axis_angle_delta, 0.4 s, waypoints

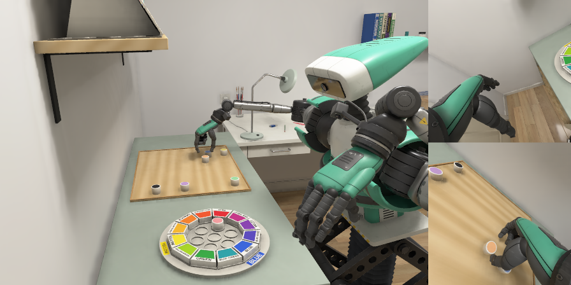R 446 -564 64, 1 1 -100, 100 1 1, 27, tips 15 17 125, 15 76 126, 6 43 74, -10 40 66, -22 40 59. L 336 386 256, 0 0 -100, -96 -29 0, 96, tips 15 12 123, 21 -106 124, 4 -106 125, -13 -107 122, -28 -104 102. Base. Camera 586 853 570, -12 -94 -32, -99 14 -2

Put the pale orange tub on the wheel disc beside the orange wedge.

right position: 0.1 0.2 -3.0; rotation: -0.91 0.05 -0.42 0.2; gripper: 2.8; thumb: 0.0 0.0 0.0; index: 0.0 0.1 0.0; middle: 0.0 0.0 -0.1; ring: 0.0 -0.1 -0.1; little: 0.0 0.0 0.0
left position: 0.0 0.0 0.0
base: 0.0 0.0 0.0
